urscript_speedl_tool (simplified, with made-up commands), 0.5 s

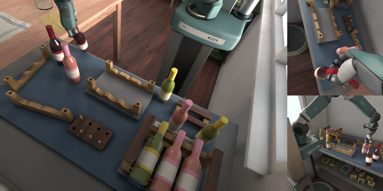R -236 423 630, -8 80 59, 6 60 -80, 18, tips 16 26 123, 23 57 125, 6 59 124. Base. Camera 1427, 11 81 58, 99 -13 0

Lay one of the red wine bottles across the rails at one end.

speedl(in_tool([0.018, 0.007, -0.029, -0.16, 0.51, 1.19]), a=5)
rq_move(249)
set_thumb([0.000, 0.008, 0.000])
set_index([0.001, -0.001, 0.001])
set_middle([0.000, 0.000, 0.000])
set_base([0.000, 0.000, 0.000])
